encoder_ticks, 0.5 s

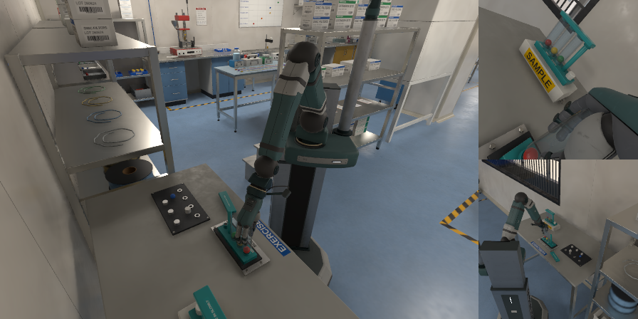R joints 29 32 122 -13 0, 522 -239 957, 4 -2 -100, 87 -48 4, 25, tips 15 27 124, 23 68 125, 6 68 125. Torso joints 709. Base. Camera 1084 -212 1587, -85 -9 -52, -11 99 1
2377,2407,3441,1897,2048,25,15,27,124,23,68,125,6,68,125,709,0,0,2048

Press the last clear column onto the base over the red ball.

2378,2456,3435,1852,2048,11,15,37,122,23,63,124,6,64,124,709,0,0,2048
